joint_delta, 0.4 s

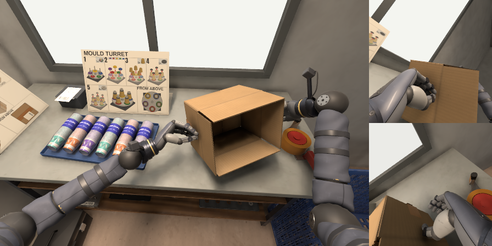R joints 35 19 6 85 42 -88 61, 647 -262 933, 14 83 -54, 74 -45 -50, 41, tips 16 19 123, 21 76 126, 4 75 126, -12 76 122, -27 78 109. L joints 25 36 -50 100 164 -15 -53, 510 -6 946, -3 -99 -11, -93 7 -36, 0, tips 14 -38 123, 22 -47 123, 4 -47 123, -12 -50 121, -28 -53 109. Torso joints 678. Base. Head 4 46. Camera 131 5 1391, 70 4 -72, 6 -100 0

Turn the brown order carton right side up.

R512500475490481473518512t500489500i500501500m500500500r500499500l500499500 L493496488505509538654500t500497499i501495502m500498502r500498500l500499500 B500500500
